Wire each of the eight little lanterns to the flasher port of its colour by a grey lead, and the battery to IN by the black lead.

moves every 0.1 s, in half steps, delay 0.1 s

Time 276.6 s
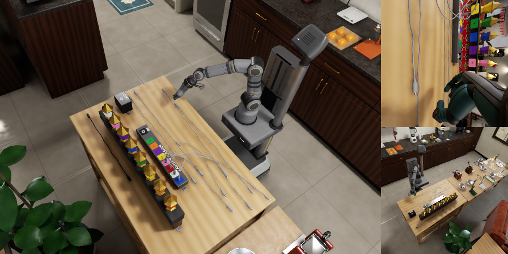C553 R501839564461580546441518421013t514522590i514557592m505537562e606769556

R418504600502532510500
R424522592504532511500
R433542583504532511500
R449564564504530511500
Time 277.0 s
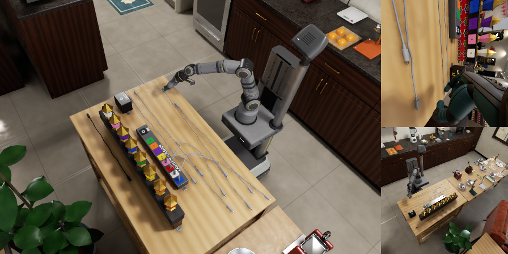C553 R486840583467577555425515435013t514521590i514558592m505537562e591772555

R464576547503526508500
R480572528501520507500
R490556515502514505500
R495534506
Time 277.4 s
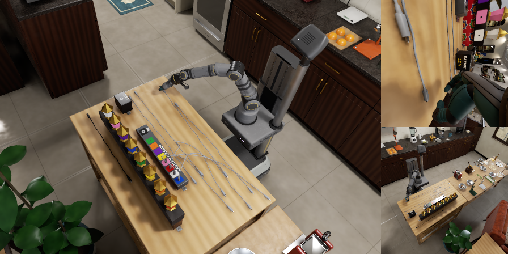C553 R480852592472574561416512447013t514521590i514558592m505537562e581777555

hold
hold
hold
hold
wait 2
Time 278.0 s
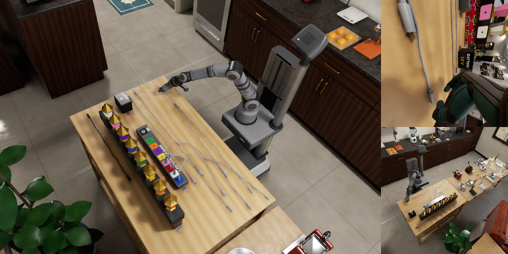C553 R480855592473574562415511449013t514521590i514558592m505537562e579779556

R501500498
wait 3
R498508504
R496518507500498500500
R497530512
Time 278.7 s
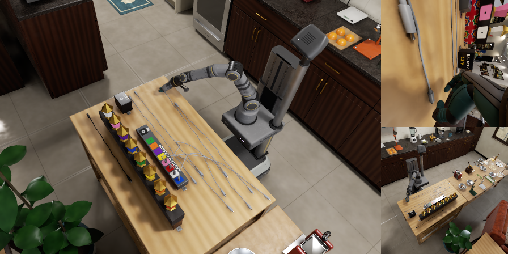C553 R480855592473574562415511449013t514521590i514558592m505537562e579778556

R497536512
R496534507500498500500
R498528504
R500516500
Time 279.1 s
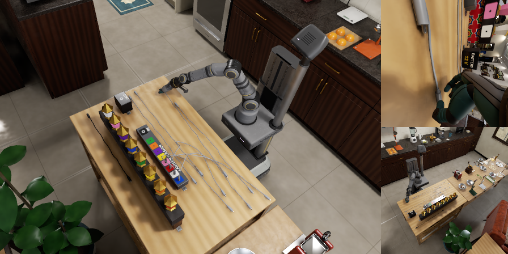C553 R479861594472574561415511448013t514521590i514558592m505537562e577780562

hold
hold
hold
Rt500502500i500497500
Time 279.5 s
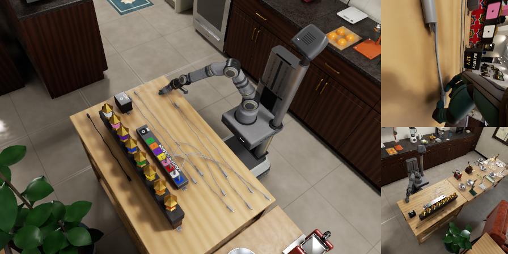C553 R479863594472574561416511448013t514521590i514558592m505537562e577781564

R498500499t500505500i500495500
hold
Ri500495500
R500500500i500495500
Rt500501500i500495500
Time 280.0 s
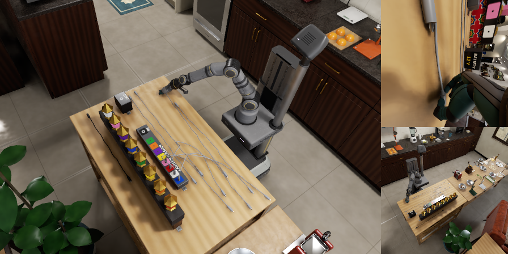C553 R479863594472574561416511447007t514526590i515553592m505537562e577781564

Rt500502500i501495500
Rt500501500i500500499
Rt500501499i500498498
Rt501503498i501495497m500500498
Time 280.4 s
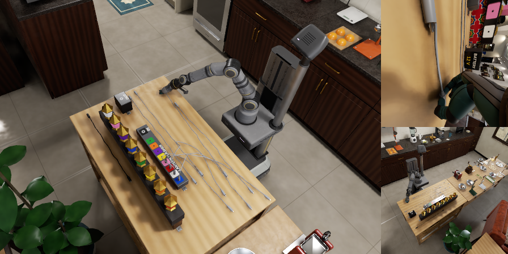C553 R479863594472574561416511448004t514527591i515549592m505537562e577781564

Rt501504497i501494497m500500497
Rt500502499i500497499
Rt500503499i500497499m500500497
hold
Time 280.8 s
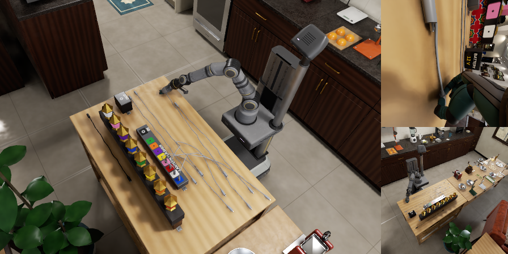C553 R479863594472574561416511448003t515526590i515548591m505537560e577781564

Rt500504499m500500497
hold
R500498500i501496499m500500497
R498486499
